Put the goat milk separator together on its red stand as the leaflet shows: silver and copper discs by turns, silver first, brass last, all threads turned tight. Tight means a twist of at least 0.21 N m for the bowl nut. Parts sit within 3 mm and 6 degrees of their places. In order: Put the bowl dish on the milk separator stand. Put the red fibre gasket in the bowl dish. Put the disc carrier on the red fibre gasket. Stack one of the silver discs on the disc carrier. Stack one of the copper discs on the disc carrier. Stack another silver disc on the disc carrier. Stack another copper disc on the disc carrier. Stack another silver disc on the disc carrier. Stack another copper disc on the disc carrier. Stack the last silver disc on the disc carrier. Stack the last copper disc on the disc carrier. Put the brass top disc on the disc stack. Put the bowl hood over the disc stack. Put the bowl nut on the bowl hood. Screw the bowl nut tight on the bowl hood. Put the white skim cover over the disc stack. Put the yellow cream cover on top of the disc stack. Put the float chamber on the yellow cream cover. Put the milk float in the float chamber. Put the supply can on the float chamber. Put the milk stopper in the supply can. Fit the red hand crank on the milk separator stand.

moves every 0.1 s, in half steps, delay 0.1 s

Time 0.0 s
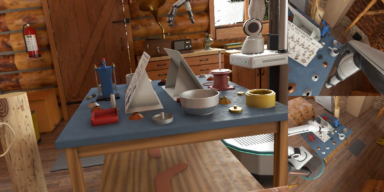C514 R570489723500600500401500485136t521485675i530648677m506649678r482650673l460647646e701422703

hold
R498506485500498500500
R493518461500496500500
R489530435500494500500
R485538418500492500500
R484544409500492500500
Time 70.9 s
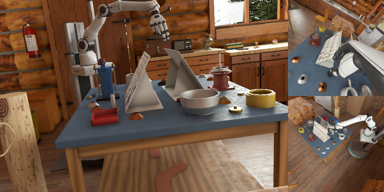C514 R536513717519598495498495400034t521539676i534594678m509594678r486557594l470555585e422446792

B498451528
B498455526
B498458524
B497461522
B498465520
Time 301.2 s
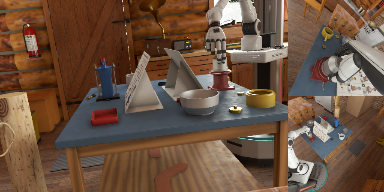C514 R608549626498600501479501402090t521511677i533621678m509622678r486557593l469556584e675434723

R500494503r500500501l501500501
R500472503
R502444501
R503414503
R506400500t500502500i500497500m500497500
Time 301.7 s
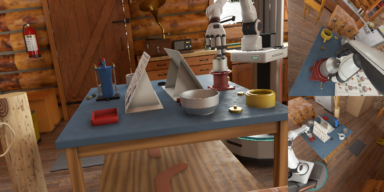C514 R608539626498600501479500402089t521511677i533622678m509622678r486557594l470556584e678432726

R521410479500510500500t500508500i500491500m500492500
R541438456501522498500t500511500i500488500m500488500
R554468441501528498500t500511500i500488500m500488500
R552494437500530500500t500510500i500488500m500488500
R546518434497532500500t500509500i500489500m500489500
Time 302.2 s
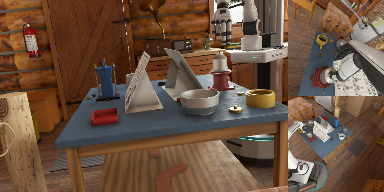C514 R617525616499600501463501407063t521523677i533607678m509608678r486557594l470556584e685429727

R535544432497530500500t500510500i500496500m500495500
R523568430500528500500t500499500
R512582434499526502500t500503499i500497500m500496499r500500499l500500499
R504590440499524502500t500503500i500498500m500498500r501500500l500499500
R499596449497520500500t500504500i500499500m500499500r501500500l501500500
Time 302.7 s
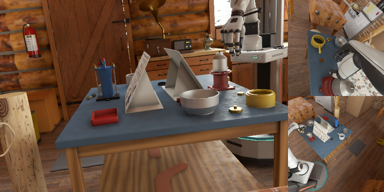C514 R623543595501600502437502422044t521532676i533598678m509598678r486557593l470555584e684439708

R495600454496518502500t500500501r500500501l500500501
R493602459497516503500t500501500
R493602459497516503500
R491598461497516503500
R492590464499514502500
